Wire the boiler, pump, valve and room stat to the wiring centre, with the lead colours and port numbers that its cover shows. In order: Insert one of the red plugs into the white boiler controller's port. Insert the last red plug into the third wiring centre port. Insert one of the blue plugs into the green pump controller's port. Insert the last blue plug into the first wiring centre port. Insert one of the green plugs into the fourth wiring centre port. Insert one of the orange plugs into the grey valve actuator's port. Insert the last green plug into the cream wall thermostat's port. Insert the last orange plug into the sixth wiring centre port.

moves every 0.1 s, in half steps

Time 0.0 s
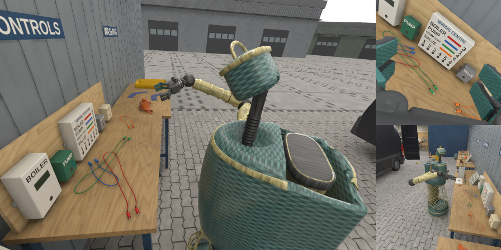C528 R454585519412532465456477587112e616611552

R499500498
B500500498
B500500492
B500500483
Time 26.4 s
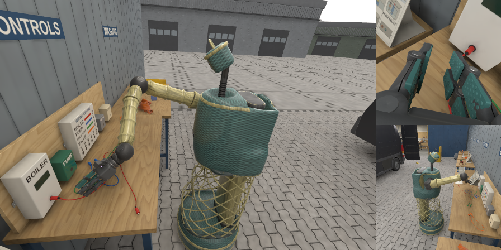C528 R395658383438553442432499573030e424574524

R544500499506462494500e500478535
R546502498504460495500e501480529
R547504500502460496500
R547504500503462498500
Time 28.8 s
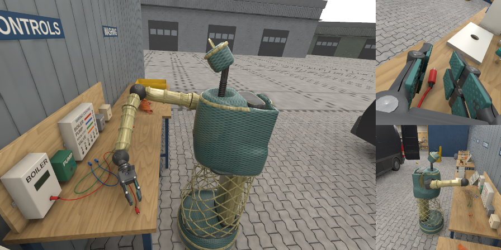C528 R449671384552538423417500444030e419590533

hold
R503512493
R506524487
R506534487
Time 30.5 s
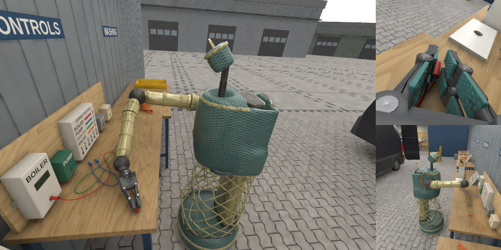C528 R450678382552537423417500444014e418598531

R487440517502510503500
R478426532504518502500
R465432554509524504500
R457448564513528506500
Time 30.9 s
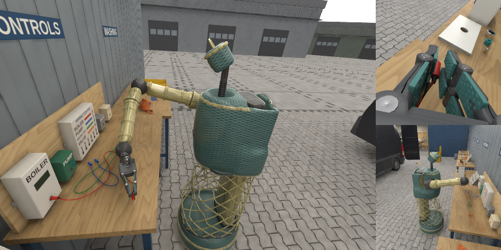C528 R445665389541542419411500455014e420582541

R453466566516530507500
R454480563519532507500
R455490557520530506500
R457494556522530505500
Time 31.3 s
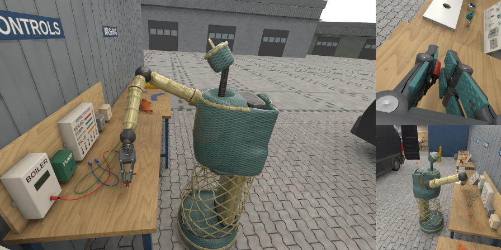C528 R434660404517555419402500479014e426563551

R458498554521532504500
R459498553520534502500
R459500553519532500500
R458500551519532500500
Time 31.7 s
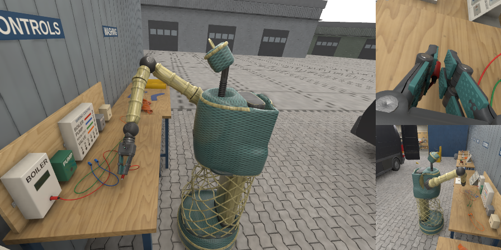C528 R425660417497567426400500504014e434546552

R457500552516534500500
R456500555513536499500
R456500555511536498500
R455500557508536498500e525468503
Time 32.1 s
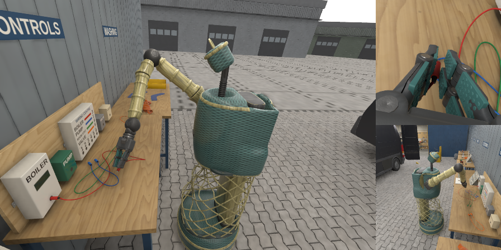C528 R415660429479573435405500530014e441535552

R456500559504536500500e513484522
R456500559501536502500e501502539
R455500560497538502500
R457500561495538503500
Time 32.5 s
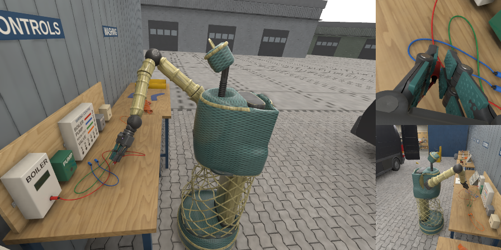C528 R405660442462573443417500556014e442536560

R457500561492536507500
R460500562491534508500
R460500562488534512500
R460498562488534514500
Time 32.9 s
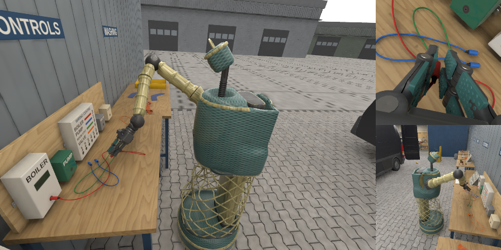C528 R397660454445567450432500573014e438547577

R463500562488532514500
R464500559489532516500e489546547
R464500559490532518500
R460500562491532520500
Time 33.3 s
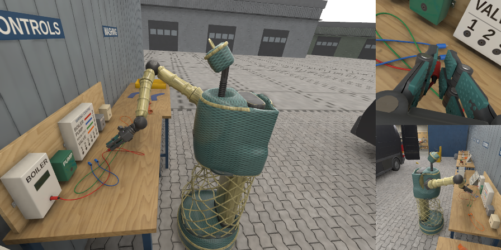C528 R388660469425554462455500589014e435558589

R458504565493532519500
R454508567494530520500
R447510567495530519500
R439516565496530516500
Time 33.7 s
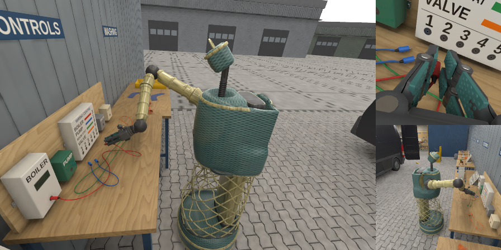C528 R376661484411541478476500597014e433567595

R441522550497526511500e486530497
R448526534499518505500
R461524517501510502500
R476520507
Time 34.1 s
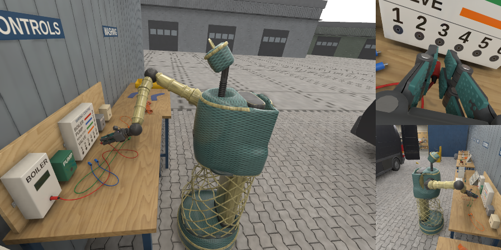C528 R366667491408537489488500599014e431573594

R489510502
hold
R501498497
hold
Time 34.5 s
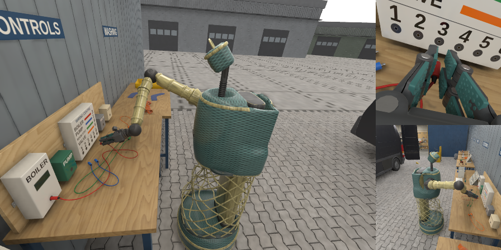C528 R365667491408537489488500599014e430574594

hold
hold
R491502496
R478502495
R468502494
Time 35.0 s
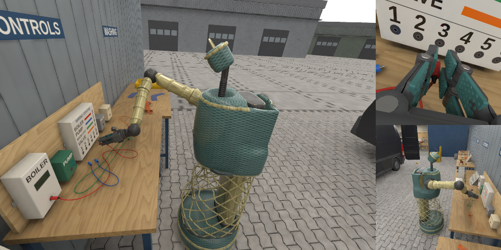C528 R363668491408538489488500599014e430575593

R462502495
R465502496
R472500496
R477498497
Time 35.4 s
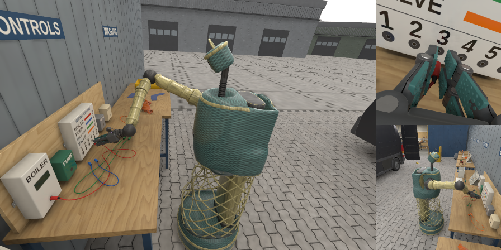C528 R356668490408538489488500599014e429576592

R479498496
R485500495
R488500496
R489498497
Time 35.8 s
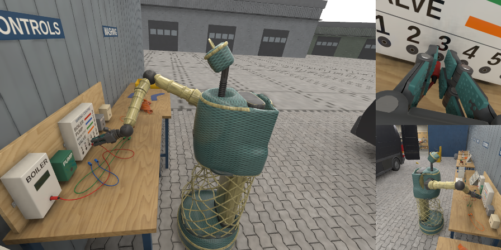C528 R352668489408538489488500599014e428576591

R490498499
R492500498
R492500498
R489500497e498496489
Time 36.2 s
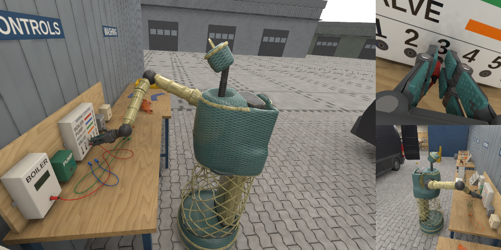C528 R350668489408538489488500599014e428577590

R485500498499500503500e498498492
R481500495e496506493
R478500495500500504500
R479500496
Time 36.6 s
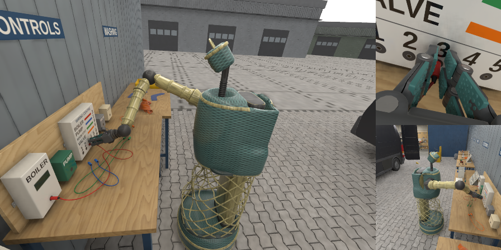C528 R348668489408537489488500599014e428576588

R479500496
hold
hold
R485502498
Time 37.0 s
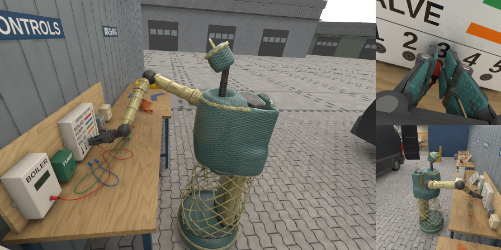C528 R348668489408538489488499599014e428576588

R489500497498500504500
R495500499498500501500
R499500498
R502500499
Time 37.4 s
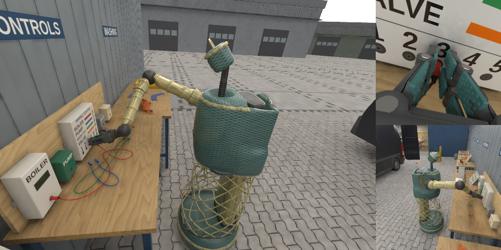C528 R348668489408537489488500599014e428576589

R503500501
hold
hold
R502500499501500497516
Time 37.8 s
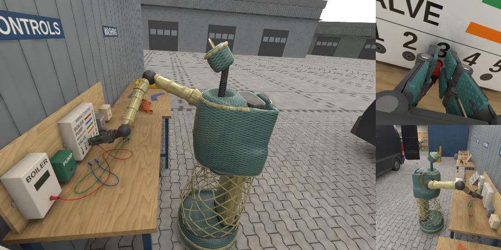C528 R348668489408537489488500599014e428576589

hold
R500498500500500500500
hold
hold
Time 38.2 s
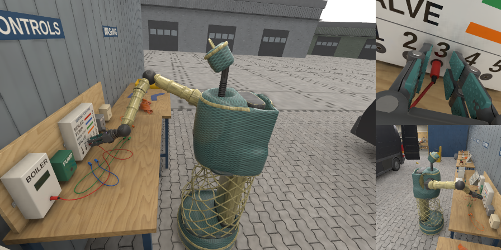C528 R348668489408538489488500599030e428576589

hold
R502500499
hold
R502500499
hold
R501500497
R501500497
hold
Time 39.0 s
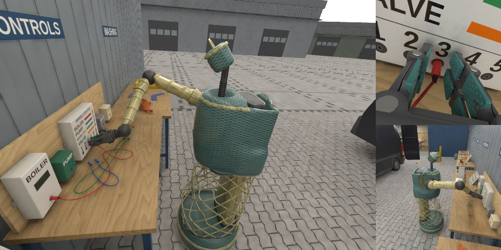C528 R348668488408538489488500599030e428576589

hold
R516494500
R533486501
R557476501500506500500
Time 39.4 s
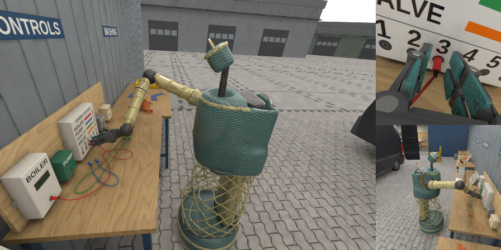C528 R353666489408537489489500599030e428575590

R578472497499514498500
R589470486500524496500e498468459
R591470473500530493500
R580476451500534493500
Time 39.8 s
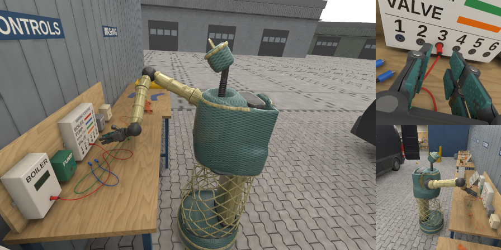C528 R370660486409540503503500600030e428569583

R563486434500538493500
R540498420500540496500
R521506410502538499500
R501516406502538503500
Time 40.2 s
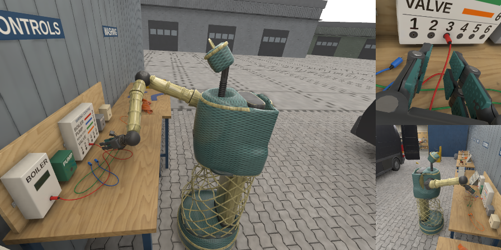C528 R379659470414543528531500595030e422573557

R483524410501536506500e488544353
R460532422503534505500e506518351
R445534440504530507500e521498354
R443530460501522506500e517508394
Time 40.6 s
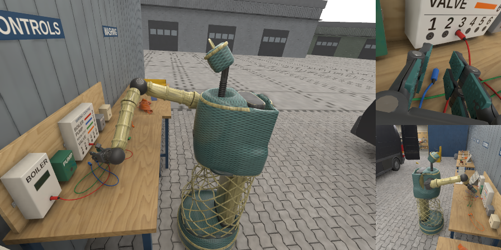C528 R370667452424538552557500582030e423578525

R449526477500516504500
R460522492501510502500
R472514496500504500500
R487504498
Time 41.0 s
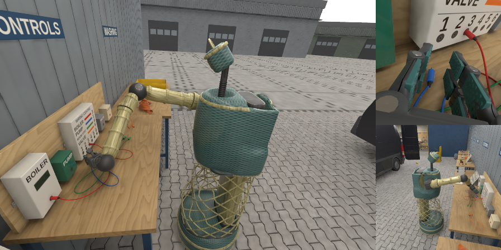C528 R362671450428537558563500578030e423584516

R497500502
hold
R498500504
hold
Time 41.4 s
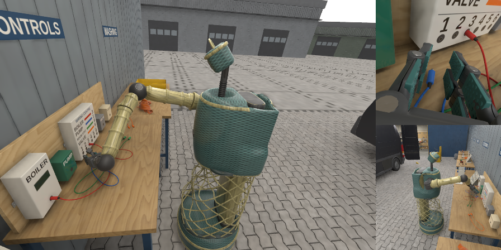C528 R361671450427537558562500578030e423584516

hold
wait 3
R495506503
R491516505
R491528508
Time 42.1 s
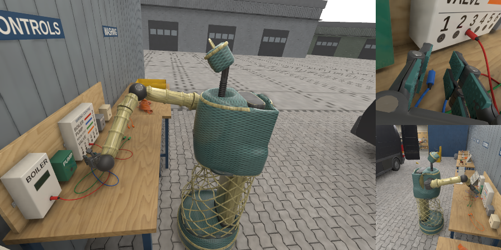C528 R360672451427537557562500578030e423585516

R490536506500498500500
R493534504
R500528500
R502518499
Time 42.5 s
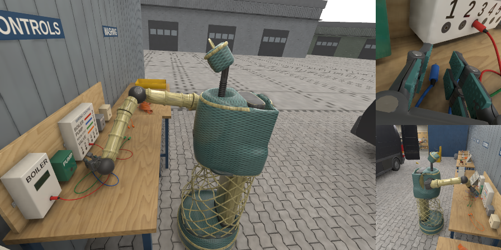C528 R359680452427537557561500579030e422590516

R500512500
hold
R501504502
R500500500500500500470
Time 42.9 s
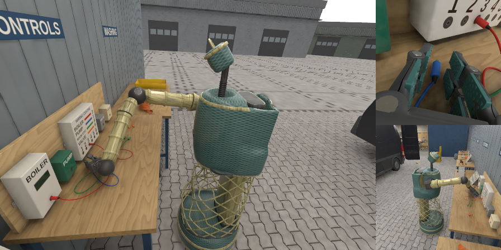C528 R359681452427537557561500579030e422591516

R500500500
hold
hold
hold
hold
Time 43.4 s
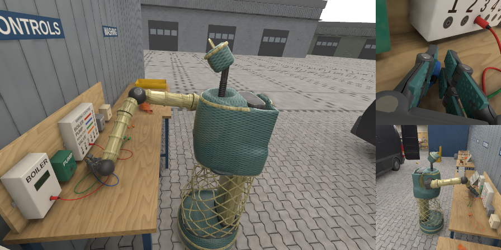C528 R359681452427537557561500579014e422591516

R510488501
R522472501500498500500
R535452500500488500500
R546440495500476500500
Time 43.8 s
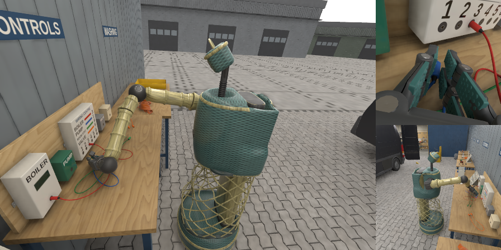C528 R363676452424537554558500582014e422585518

R549440492500468500500
R543448486500464500500
R538458477500462500500
R532466469502462499500
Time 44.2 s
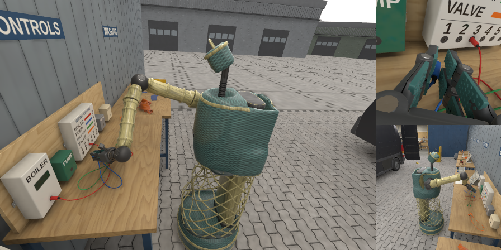C528 R373664449413537532534500594014e425570527

R526476458502462499500
R518486452500462500500
R509498445499462498500
R501508443500464500500
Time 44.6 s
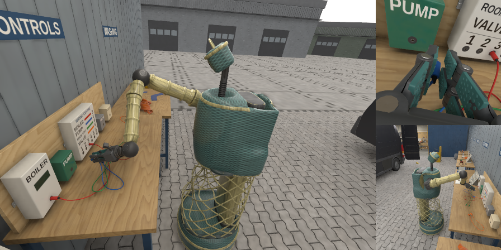C528 R377661438408538506506500600014e427564529

R489522451500470500500e498506497
R477530462500476500500
R475528478500486500500
R481520493498494501500
